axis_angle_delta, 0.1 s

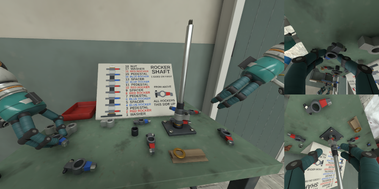R 453 -288 145, 33 51 -79, -76 64 10, 43, tips 0 -31 146, 12 29 146, -12 29 146. L 443 215 54, -8 -58 -81, 99 4 -13, 27, tips 0 20 145, 12 -19 145, -12 -28 146. Base. Head -6 17. Camera 188 -9 251, 95 -10 -29, -10 -99 0

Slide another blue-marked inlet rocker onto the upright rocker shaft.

right position: 0.0 0.0 0.0; rotation: 0.99 0.00 -0.15 0.1; gripper: 4.3; thumb: 0.0 -0.1 0.0; index: 0.0 0.0 0.0
left position: 0.4 -2.1 3.9; rotation: 0.00 0.00 1.00 0.5; gripper: 1.2; thumb: 0.0 -1.3 -0.4; index: 0.0 1.6 -0.6; middle: 0.0 0.0 0.0
